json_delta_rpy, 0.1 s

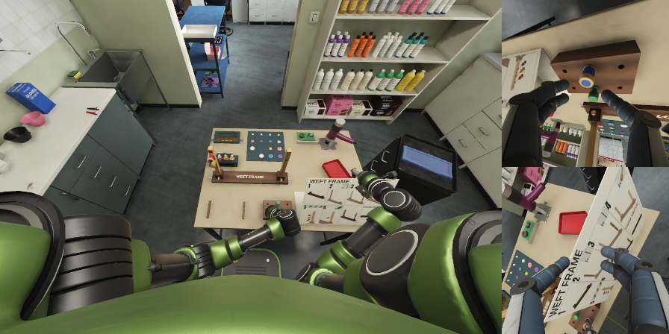R 418 -440 321, 42 -27 -86, -83 -49 -25, 45, tips 0 -32 145, 12 31 147, -12 30 147. L 351 -133 107, 36 -29 -89, 33 93 -17, 47, tips 0 33 145, 12 -31 146, -12 -32 146. Base. Camera 100 0 955, 51 2 -86, 4 -100 0

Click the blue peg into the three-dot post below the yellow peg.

{}
